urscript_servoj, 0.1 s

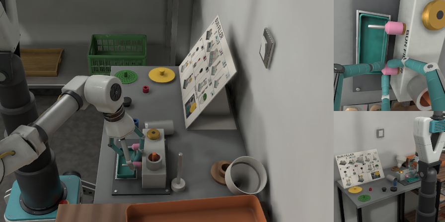R joints 6 55 -44 134 28 -85 86, 397 -250 17, 26 -1 -97, 86 -44 23, 17, tips 0 -16 197, 11 -5 196, -17 0 198. Torso joints 480. Camera 397 -1047 897, 9 76 -64, 100 -9 3
servoj([0.1022, 0.9602, -0.7734, 2.3374, 0.4845, -1.4862, 1.4972])
rq_move(230)
set_thumb([0.000, -0.016, 0.197])
set_index([0.011, -0.005, 0.196])
set_middle([-0.017, 0.000, 0.198])
set_torso([0.480])

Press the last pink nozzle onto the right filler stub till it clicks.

servoj([0.0811, 0.9622, -0.7765, 2.3497, 0.4442, -1.4789, 1.5134])
rq_move(229)
set_thumb([0.000, 0.007, 0.189])
set_index([-0.016, -0.010, 0.184])
set_middle([0.017, -0.010, 0.183])
